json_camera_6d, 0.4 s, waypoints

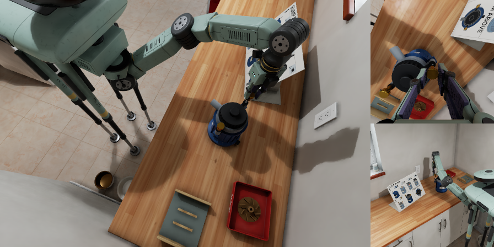R 249 -113 663, -2 41 91, 97 -23 13, 25. Base. Camera 798, 2 -41 -91
{"arm": {"position": [0.249, -0.113, 0.663], "rotation": [-0.259, -0.885, 0.386, 0.966, -0.228, 0.126], "gripper": 0.025}, "base": [0.000, 0.000, 0.000]}

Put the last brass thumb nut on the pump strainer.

{"arm": {"position": [0.248, -0.112, 0.672], "rotation": [-0.259, -0.885, 0.387, 0.966, -0.227, 0.126], "gripper": 0.021}, "base": [0.000, 0.000, 0.000]}
